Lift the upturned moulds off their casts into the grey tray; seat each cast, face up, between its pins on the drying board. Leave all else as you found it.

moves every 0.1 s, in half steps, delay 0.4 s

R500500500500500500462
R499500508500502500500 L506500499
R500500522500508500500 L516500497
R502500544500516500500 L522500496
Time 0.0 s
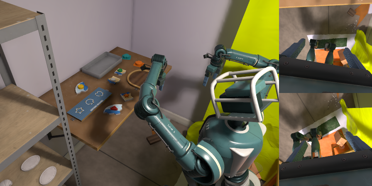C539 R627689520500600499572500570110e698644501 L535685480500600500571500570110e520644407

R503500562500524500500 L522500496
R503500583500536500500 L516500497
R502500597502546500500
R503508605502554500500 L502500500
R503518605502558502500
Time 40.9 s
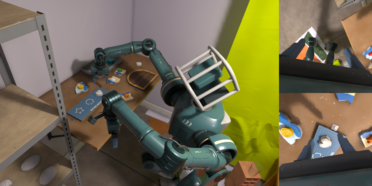C539 R455712537500600500600500508067e530647552 L482685408500600500476500597110e531644357

B508468423
B508469426
B507471431
B506474438
B506479448
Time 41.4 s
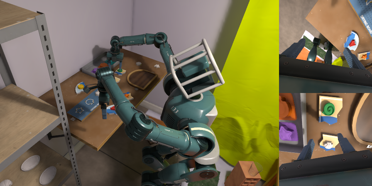C539 R478712585500600500598500482067e555647580 L471685453500600500502500600110e504644392

B505484460
B503489473
B501495487
hold
hold
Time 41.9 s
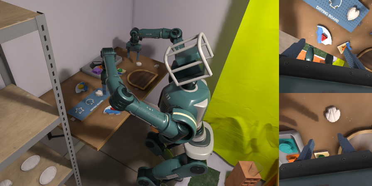C539 R508712620500600499592500460067e580647596 L471685494500600500525500597110e490644424

hold
hold
hold
hold
R504512499
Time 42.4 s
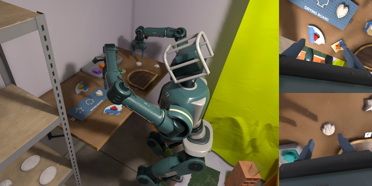C539 R513712624500600500590500457067e583647598 L472685499500600500528500596110e489644427

R508526499500502500494
R512542498
R514552497500502500500
R514556497500502500500
R508546499
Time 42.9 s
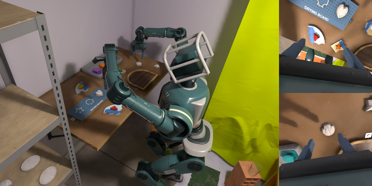C539 R514714624500600500590500456062e583648598 L472685499500600500528500596110e489644427

R504534499
R502524500
R500512500
hold
hold
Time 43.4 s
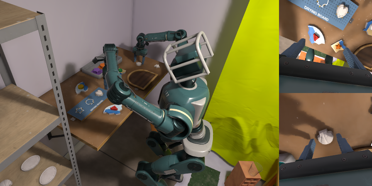C539 R517727624500600500589500455061e585652600 L472685499500600500528500596110e489644427

R500500500500500500482
hold
hold
hold
hold
hold
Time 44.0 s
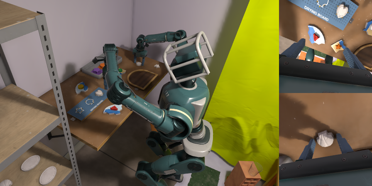C539 R517728624500600500589500455056e585653601 L472685499500600500528500596110e489644427

R500498500
R500488500
R500476500
R500460500
R500450500
R500444498
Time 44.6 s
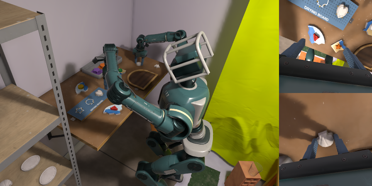C539 R517727624500600500589500455047e585653600 L472685499500600500528500596110e489644427

R500448498
R500458500
R500472500
R500486500
hold
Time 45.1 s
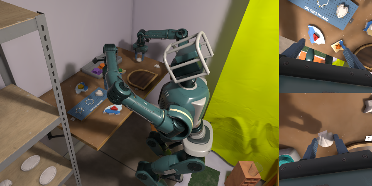C539 R517715624500600500589500455047e586649599 L472685499500600500528500596110e489644427

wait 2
B500501502
B500505507
B500510514
B500515521
B500519528
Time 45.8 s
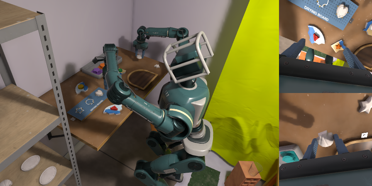C539 R517711624500600500589500455047e586647598 L472685499500600500528500596110e489644427

B499523534
B499527540
B499531545
B499534549
B499535552
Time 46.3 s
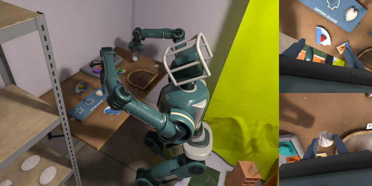C539 R504711612500600500592500461047e573647590 L468685484500600500521500598110e491644411

B498537554
B498538555
B498538555
B499537555
B499536553
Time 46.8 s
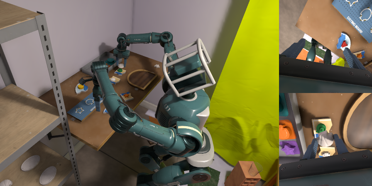C539 R474711575500600500598500480047e548647568 L464685443500600500502500600110e500644378

B499534549
B498531546
B499527541
R500500502 B499524535
B500520529
